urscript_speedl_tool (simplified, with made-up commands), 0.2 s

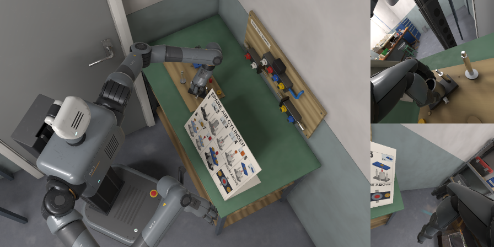R 3 1449 290, 0 100 0, 91 0 -41, 96, tips 17 -13 122, 29 106 124, 6 107 125, -18 107 121. L 5 1680 943, 0 100 0, 55 0 84, 31, tips 17 -22 123, 26 -70 125, 6 -70 125, -14 -43 56. Camera 1745, -3 91 40, 100 4 0

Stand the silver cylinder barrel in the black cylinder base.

right: speedl(in_tool([0.000, 0.000, 0.000, 0.00, 0.00, 0.00]), a=5)
right: rq_move(0)
right: set_thumb([0.000, 0.000, 0.000])
right: set_index([0.000, 0.000, 0.000])
right: set_middle([0.000, 0.000, 0.000])
right: set_ring([0.000, 0.000, 0.000])
left: speedl(in_tool([0.000, 0.000, 0.000, 0.00, 0.00, 0.00]), a=5)
left: rq_move(162)
left: set_thumb([-0.006, 0.053, 0.010])
left: set_index([0.000, -0.034, 0.005])
left: set_middle([0.000, -0.034, 0.006])
left: set_ring([0.000, 0.000, 0.000])
